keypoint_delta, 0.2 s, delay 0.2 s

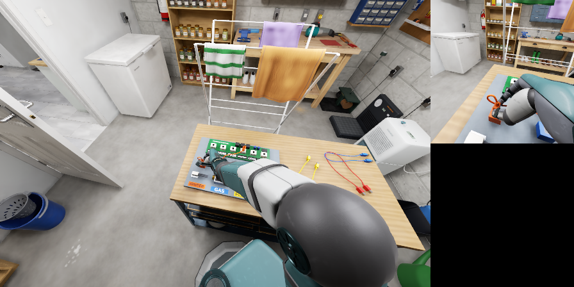R -59 622 374, -56 82 14, 28 2 96, 4, tips 16 33 124, 16 59 125, 7 45 63. Base. Head 58 52. Camera 684, 0 79 62, 100 0 0

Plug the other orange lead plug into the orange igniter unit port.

R500521496501500503499500494t504537481i508464479m500499500 B500500500 E499500
